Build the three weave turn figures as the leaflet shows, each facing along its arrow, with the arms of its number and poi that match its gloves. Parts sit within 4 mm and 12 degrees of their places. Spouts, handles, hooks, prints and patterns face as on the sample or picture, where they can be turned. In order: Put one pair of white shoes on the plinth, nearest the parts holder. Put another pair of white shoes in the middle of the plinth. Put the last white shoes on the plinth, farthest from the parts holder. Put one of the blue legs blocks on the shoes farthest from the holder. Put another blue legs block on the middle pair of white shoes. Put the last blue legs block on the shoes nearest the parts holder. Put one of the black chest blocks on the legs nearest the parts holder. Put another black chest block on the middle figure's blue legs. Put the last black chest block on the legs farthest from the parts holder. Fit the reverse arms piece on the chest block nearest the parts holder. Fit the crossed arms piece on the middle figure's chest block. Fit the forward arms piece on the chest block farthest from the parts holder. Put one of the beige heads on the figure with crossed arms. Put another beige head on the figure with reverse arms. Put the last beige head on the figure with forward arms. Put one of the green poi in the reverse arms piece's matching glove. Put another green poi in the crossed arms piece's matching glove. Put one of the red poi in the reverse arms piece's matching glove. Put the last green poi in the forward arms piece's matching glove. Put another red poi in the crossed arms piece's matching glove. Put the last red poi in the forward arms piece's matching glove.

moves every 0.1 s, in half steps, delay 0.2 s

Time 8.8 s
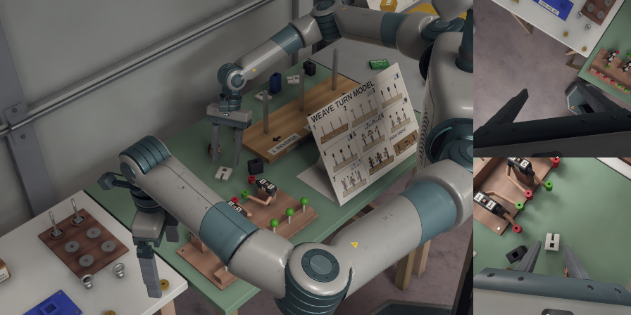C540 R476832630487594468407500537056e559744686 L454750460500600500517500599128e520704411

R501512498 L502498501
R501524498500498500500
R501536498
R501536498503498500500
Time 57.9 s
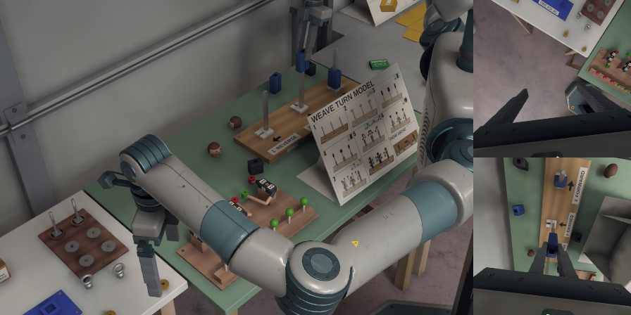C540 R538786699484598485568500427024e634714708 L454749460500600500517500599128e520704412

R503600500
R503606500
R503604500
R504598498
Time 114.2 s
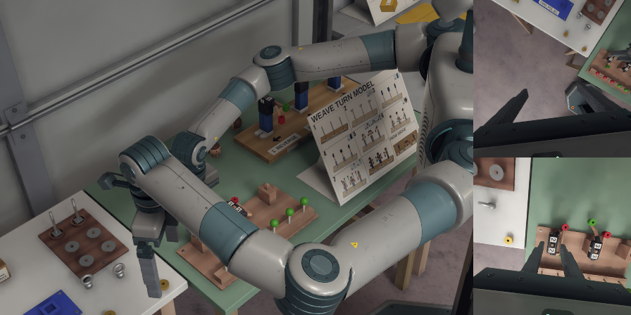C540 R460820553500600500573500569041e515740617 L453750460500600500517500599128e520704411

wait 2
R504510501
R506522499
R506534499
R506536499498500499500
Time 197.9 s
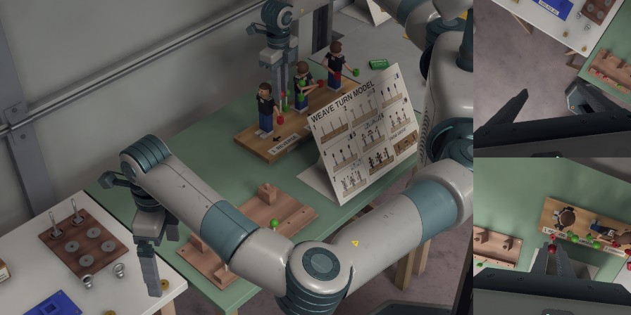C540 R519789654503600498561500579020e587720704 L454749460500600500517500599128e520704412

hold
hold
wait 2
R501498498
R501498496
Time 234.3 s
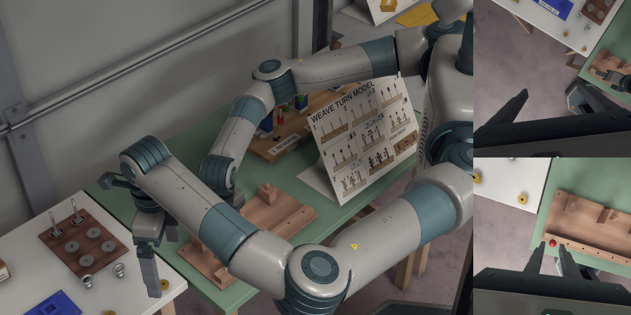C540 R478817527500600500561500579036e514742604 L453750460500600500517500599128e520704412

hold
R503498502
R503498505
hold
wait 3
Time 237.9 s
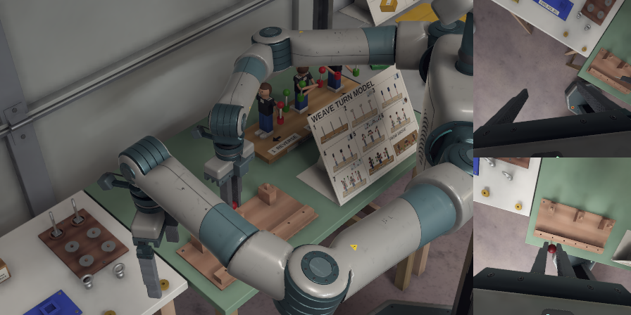C540 R485788543499600499564501577020e514728621 L453750460500600500517500599128e520705412

R587472669502514497500
R589488671501514496500
R588496672501514496500
R588500672500514497500
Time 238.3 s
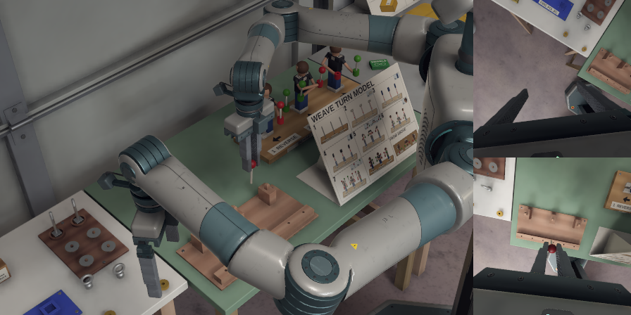C540 R499779572500600500570501571020e525722652 L453749460500600500517500599128e520705412

R588502672500514497500
R589502671500514497500e636500644
R589500671501514496500e648498636
R589500671502514497500e661494628
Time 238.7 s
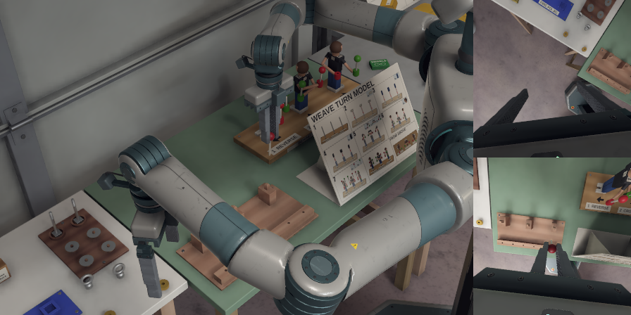C540 R512779598500600499575500566020e543723677 L454749460500600500517500599128e520705412

R587500669501514498500e672494614
R587502669501514498500
R587500669501514498500
R587500669500514497500
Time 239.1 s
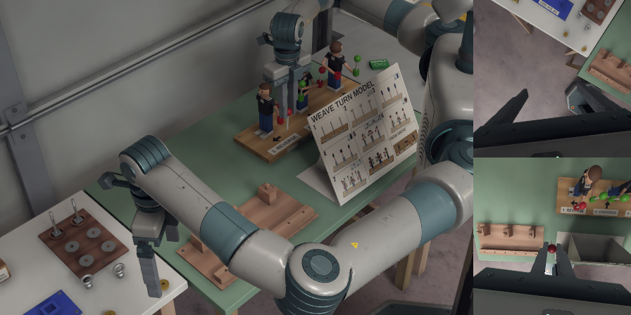C540 R524779621501600499580500560020e562722692 L454749460500600500517500599128e520704412

R586498668501514498500
R587498667501514498500
R587498667501514498500
R587498667501514498500
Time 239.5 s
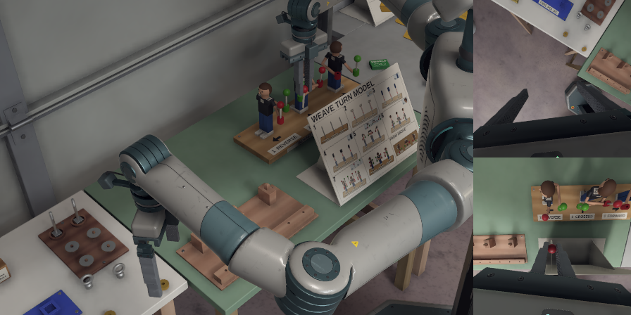C540 R537779648502600498584499554020e594721706 L454749460500600500517500599128e520704412

R587498667501514498500e666484500
R584498667501514498500e650484492
R584498667501514498500e634488486
R582502663501514498500e616486480
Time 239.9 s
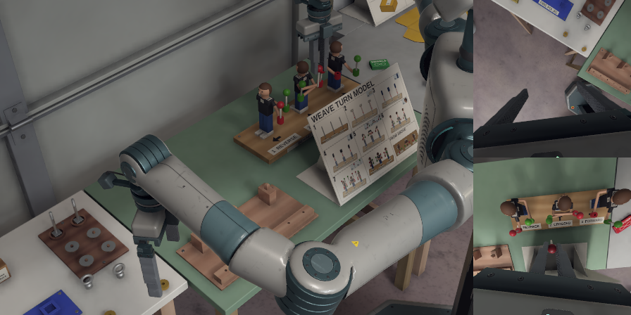C540 R552779677502600498588499547020e630718708 L454749460500600500517500599128e520705412

R580506653501512498500e597490480
R571520633503510500500
R558534607503508500500
R538544574503506500500
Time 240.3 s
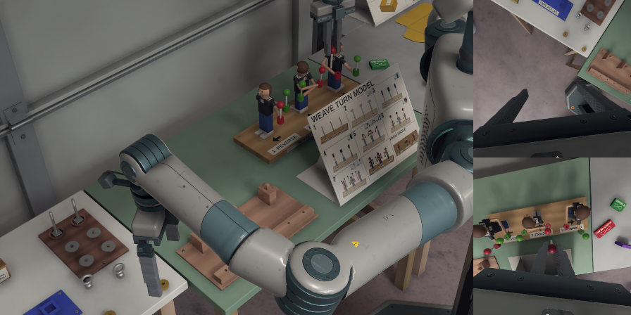C540 R563780699503600497591498541020e644716706 L454749461500600500517500599128e520705412

R522548543
R512538520
R505526507
hold
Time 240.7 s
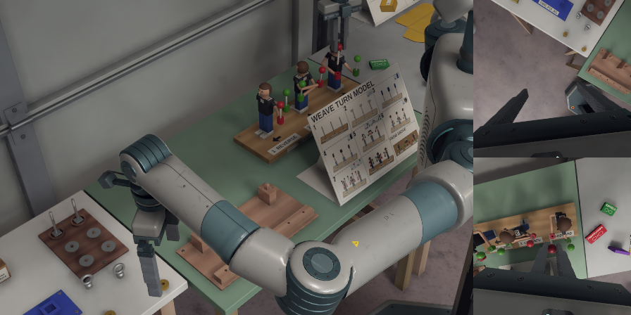C540 R569788711503600498592498538020e651715704 L454749461500600500517500599128e520705412

hold
hold
hold
hold
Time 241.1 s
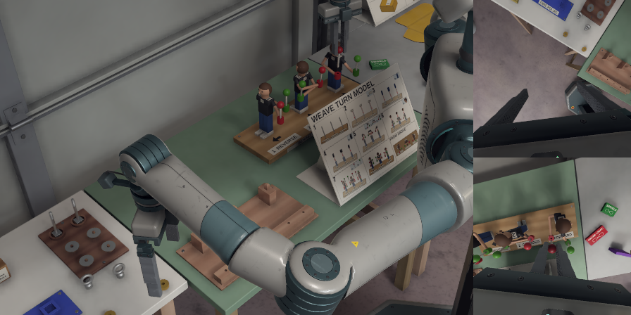C540 R569789712503600498592498538020e651715704 L454749461500600500517500599128e520705412

hold
R502498497
R502498494
hold
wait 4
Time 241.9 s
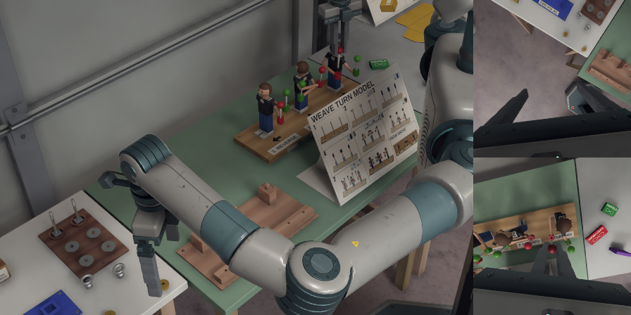C540 R569790711503600498592498538020e651715704 L454749460500600500517500599128e520705412

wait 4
R501508498501500498500
R500518500505500497500
R500526500
R500526500
R503522500
R503518500
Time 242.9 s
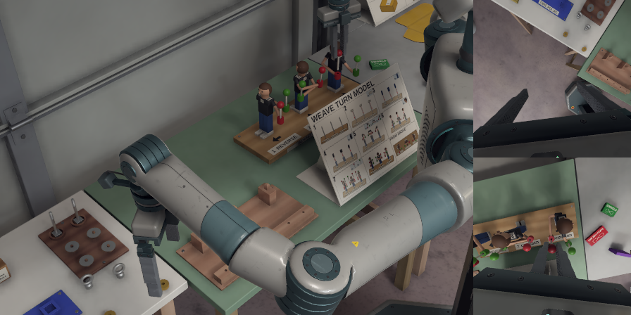C540 R569793711505600500592496538020e650715704 L454749460500600500517500599128e520705412

R503516500
R501516498
R501518498
R501518498
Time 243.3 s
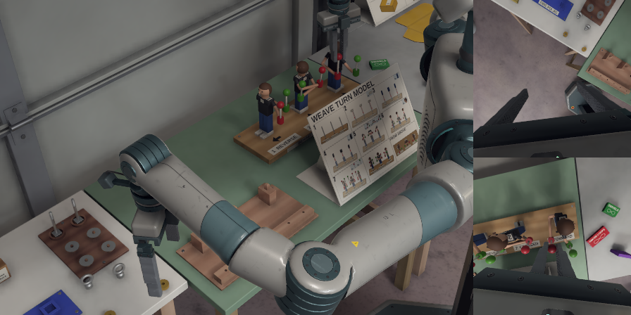C540 R569796712505600500592495538020e649715704 L454749461500600500517500599128e520705412

R502516497
R504512498
hold
hold
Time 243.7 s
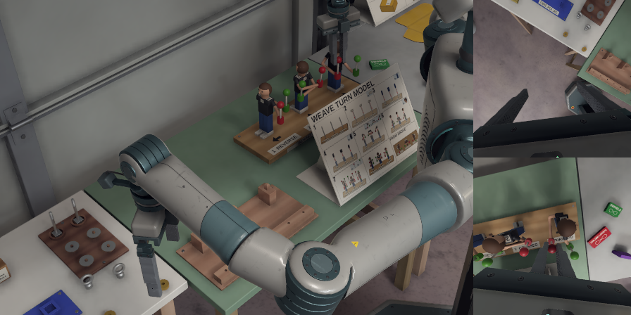C540 R569799711505600500592495538020e649715704 L454749460500600500517500599128e520705412

hold
hold
R501498498500500500513
hold
hold
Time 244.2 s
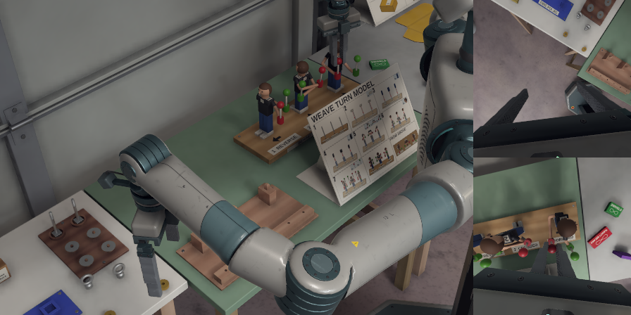C540 R569800712505600500592496538023e649715704 L454749460500600500517500599128e520705412

hold
hold
hold
hold
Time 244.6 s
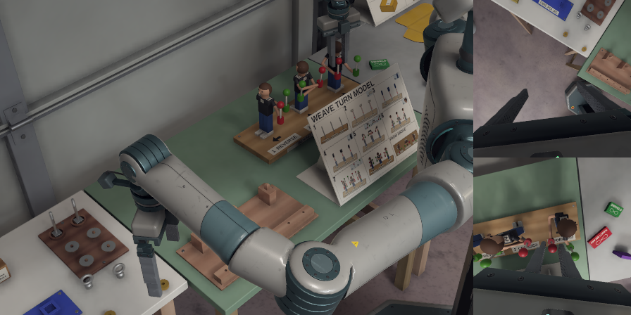C540 R569800712505600500592495538033e649715704 L454749460500600500517500599128e520705412

hold
hold
hold
hold
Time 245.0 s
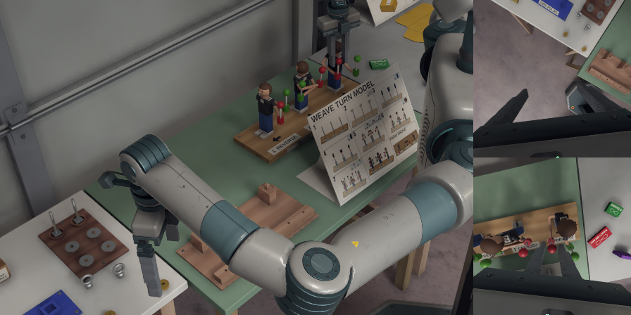C540 R569800711505600500592495538033e649715704 L454749460500600500517500599128e520705412

hold
R503498500500500500479
hold
hold
hold
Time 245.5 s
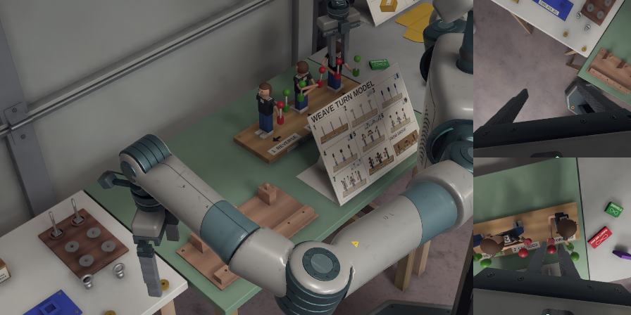C540 R569800712505600500592495538021e649715704 L454749460500600500517500599128e520705412

R501498498
hold
R501498498501500498500
hold
R501498498502500497500
R502498497
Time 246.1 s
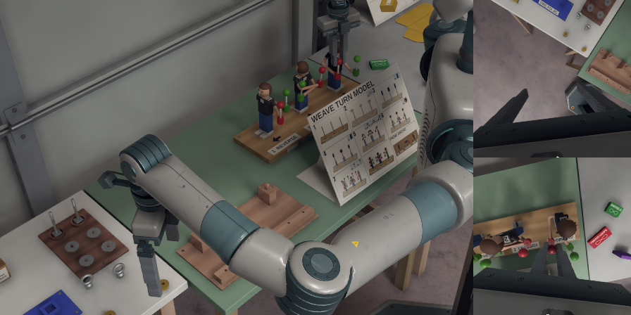C540 R569800712505600500592495538021e649715704 L454749460500600500517500599128e520705412

hold
hold
R502498497500500500513
hold
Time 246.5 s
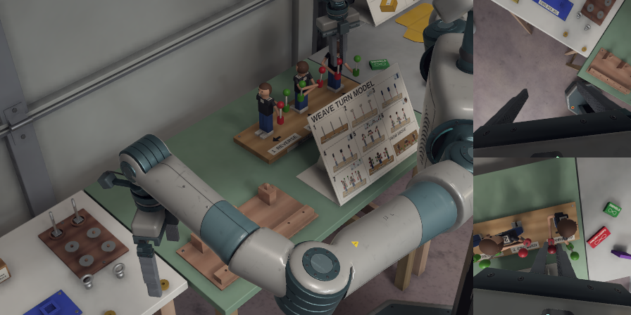C540 R569800711506600501592494538021e648715705 L454749460500600500517500599128e520705412

hold
hold
hold
hold
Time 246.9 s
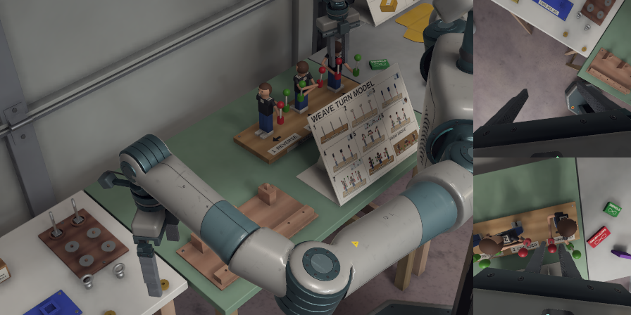C540 R569800711506600501592494538034e648715705 L454749460500600500517500599128e520705412

hold
hold
hold
R503492500
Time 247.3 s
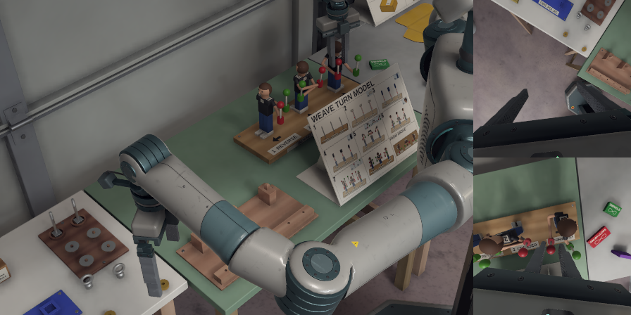C540 R569800711506600501592494538034e648715705 L454749460500600500517500599128e520705412

R503484500
R503460500
R501434498500500500526
R501404498e506506499
R501386498
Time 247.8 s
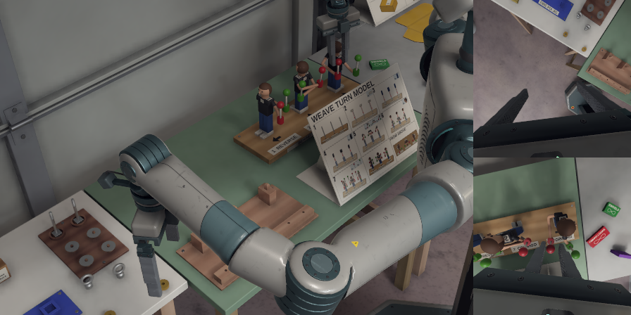C540 R569798712506600501592494538034e648715705 L454749461500600500517500599128e520705412

R501384498
R504396498
R504424498
R502450497
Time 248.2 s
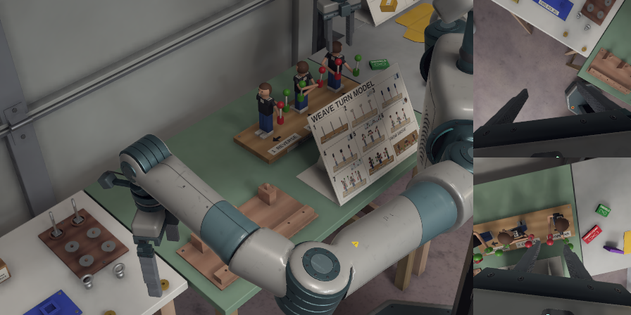C540 R569780712506600501592494538060e650715704 L454749460500600500517500599128e520705412

hold
R501488498
hold
hold
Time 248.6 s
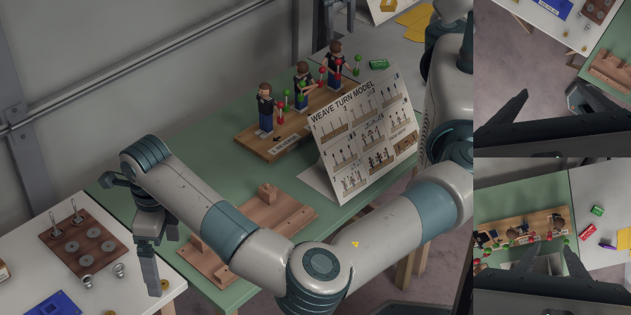C540 R569772711506600501592494538060e649715704 L454749460500600500517500599128e520705412

hold
hold
hold
hold
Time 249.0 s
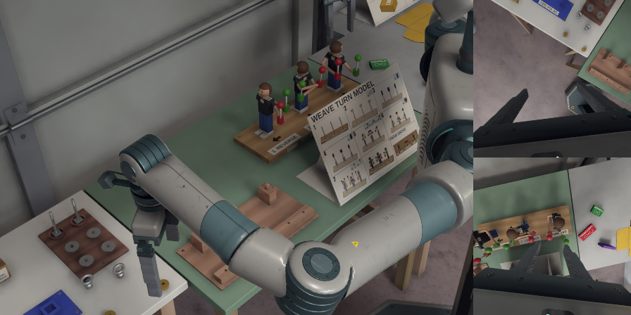C540 R569772712506600501592494538060e649715704 L454749461500600500517500599128e520705412

hold
hold
hold
hold
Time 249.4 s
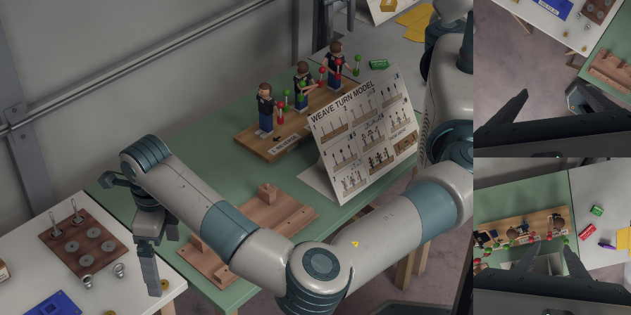C540 R569772712506600501592494538060e649715704 L454749460500600500517500599128e520705412

done
